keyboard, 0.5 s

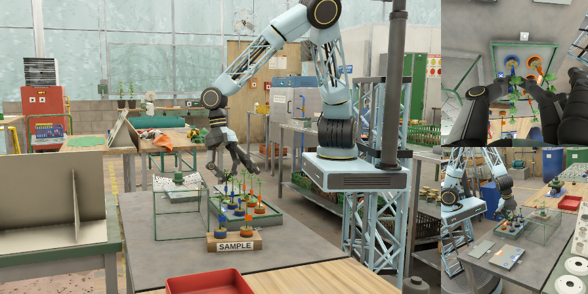R 17 324 1322, 14 98 -16, 95 -9 30, 1, tips 0 -13 176, 30 110 168, 0 11 178, -30 110 168. Base. Camera 451, 0 16 99, 100 1 0

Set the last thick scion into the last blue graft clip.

> f4 x1
